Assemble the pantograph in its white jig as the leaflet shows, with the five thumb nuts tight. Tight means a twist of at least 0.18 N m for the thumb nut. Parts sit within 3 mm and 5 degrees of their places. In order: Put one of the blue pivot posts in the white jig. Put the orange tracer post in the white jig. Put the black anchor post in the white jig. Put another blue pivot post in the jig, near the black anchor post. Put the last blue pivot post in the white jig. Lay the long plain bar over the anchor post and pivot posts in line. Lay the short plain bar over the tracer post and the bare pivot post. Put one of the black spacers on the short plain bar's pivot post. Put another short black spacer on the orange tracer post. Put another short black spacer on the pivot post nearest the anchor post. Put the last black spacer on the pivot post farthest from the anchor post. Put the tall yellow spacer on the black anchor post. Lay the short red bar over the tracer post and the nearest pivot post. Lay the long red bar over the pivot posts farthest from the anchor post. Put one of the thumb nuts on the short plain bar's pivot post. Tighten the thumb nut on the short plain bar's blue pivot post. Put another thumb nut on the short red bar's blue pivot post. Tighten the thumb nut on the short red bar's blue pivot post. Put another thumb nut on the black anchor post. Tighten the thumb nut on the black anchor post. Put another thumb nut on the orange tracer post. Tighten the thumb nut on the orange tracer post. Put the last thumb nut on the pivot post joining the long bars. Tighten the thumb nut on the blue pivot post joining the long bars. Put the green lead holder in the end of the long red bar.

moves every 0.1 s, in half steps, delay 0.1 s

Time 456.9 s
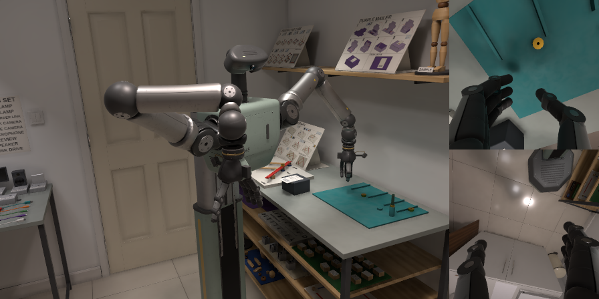C515 R500605479499600500575501566126t500425645i523574647m500574647r477574647e428528492 L654671702500600501488500401037t500528645i523473646m500473647r477473646e607539698

L509502495500466500500
L510502492499466498500
L510500492502464499500
L510502492502464499500
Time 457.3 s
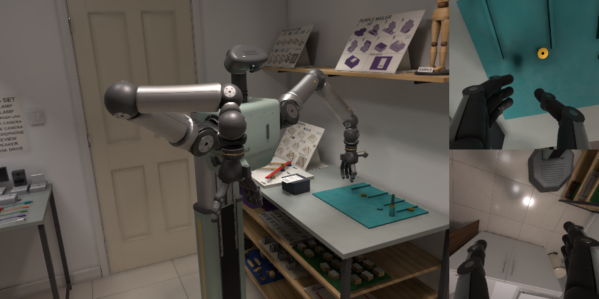C515 R500605479499600500575501566126t500425645i523574647m500574647r477574647e428528492 L657672701500600500515500401036t500527645i523473646m500474647r477474646e607541699

L510502492500466500500
L510502492500466500500
L510502492500466500500
L511502494500466500500e500516506
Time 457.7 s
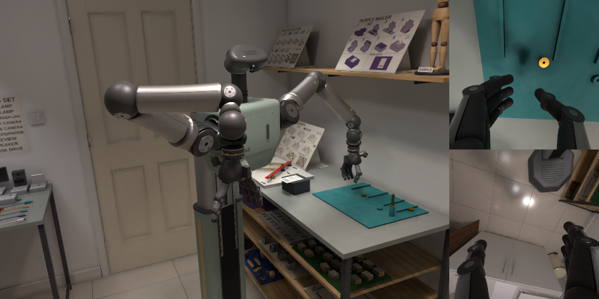C515 R500605479499600500575501566126t500425645i523574647m500574647r477574647e428528492 L660673699500600501540501408036t500527645i523473646m500474647r477474646e608544699

L511502494499466498500e502518506
L510504492500464500500e502518506
L510504492500464500500
L510504492500466500500
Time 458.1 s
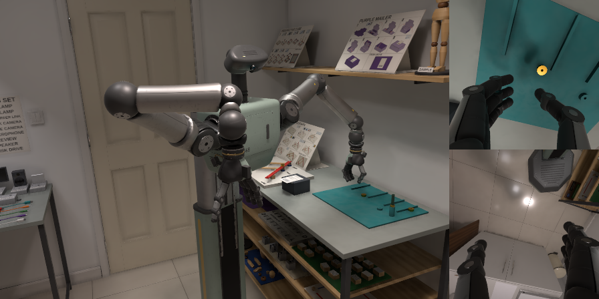C515 R500605479500600500575501566126t500425645i523574647m500574647r477574647e428528492 L663674698500600500563500422036t500527645i523473646m500474647r477474646e609548701

L509504495502466499500
L510504492502464499500
L510504492500464500500
L510504492500466500500
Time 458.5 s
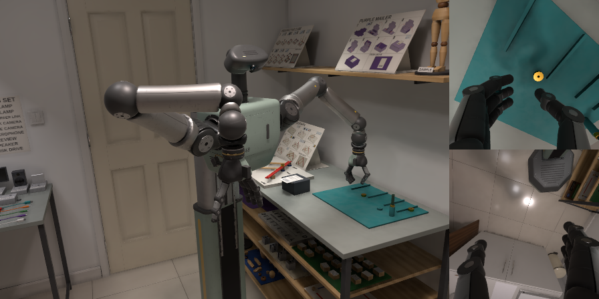C515 R500605479499600500575501566126t500425645i523574647m500574647r477574647e428528492 L665675696500600501581500441036t500527645i523473646m500474647r477474646e610551700

L510506492500466500500
L510506492500466500500
L511506494500466500500
L511506494500464500500
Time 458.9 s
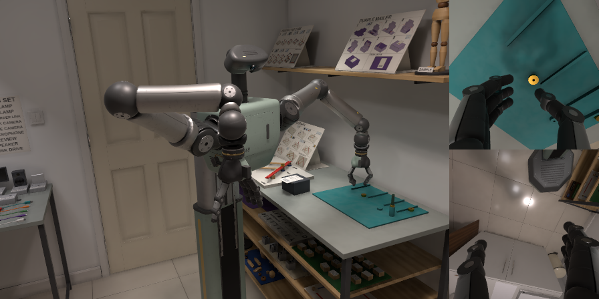C515 R500605479499600500575501566126t500425645i523574647m500574647r477574647e428528492 L668677695500600501592500461036t500527645i523473646m500474647r477474646e612553700

L510508492500466500500
L510510492500466500500
L508512493500466500500
L509516495502470499500
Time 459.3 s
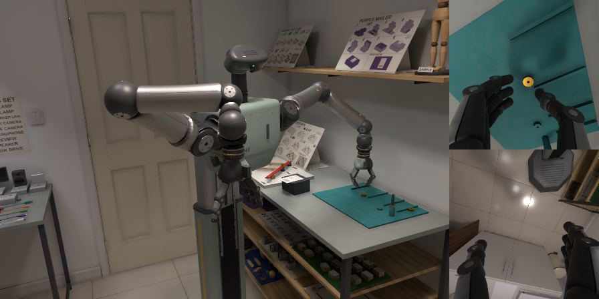C515 R500605479499600500575501566126t500425645i523574647m500574647r477574647e428528492 L671679693500600501599501490036t500527645i523473646m500474647r477474646e614558699

L505522496501480497500
L501526497499488498500
L500516500
hold
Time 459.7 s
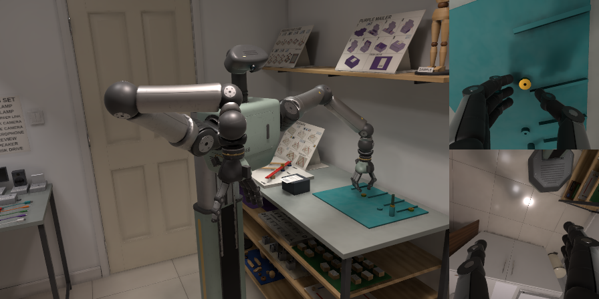C515 R500605479499600500575501566126t500425645i523574647m500574647r477574647e428528492 L672684692500600501600500504036t500527645i523473646m500474647r477474646e616561698

hold
hold
L496512499
L497526499
